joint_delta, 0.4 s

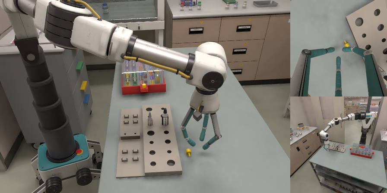R joints 81 72 -103 45 -77 73 47, 489 -696 49, 0 0 -100, -25 97 0, 28, tips 0 -21 200, 17 10 200, -18 10 200. Torso joints 464. Base. Camera 151 -1183 629, 26 78 -57, 94 -34 -4

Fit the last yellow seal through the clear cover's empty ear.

R499509510516489504327501t500500500i500500500m500500500 B500500500
